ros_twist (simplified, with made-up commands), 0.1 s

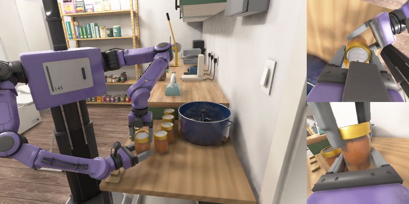R 435 181 88, 3 100 -1, 100 -3 -1, 72. L 436 176 149, -1 0 -100, -71 -71 1, 72. Base. Camera 1022 -178 586, -75 55 -36, 60 80 -5

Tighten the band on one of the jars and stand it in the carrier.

right_twist: {linear: {x: 0.000, y: 0.000, z: 0.000}, angular: {x: 0.00, y: 0.00, z: 0.00}}
right_gripper: {position: 0.061}
left_twist: {linear: {x: 0.000, y: 0.000, z: 0.000}, angular: {x: -0.02, y: -0.01, z: -1.96}}
left_gripper: {position: 0.067}
cmd_vel: {linear: {x: 0.000, y: 0.000}, angular: {z: 0.00}}
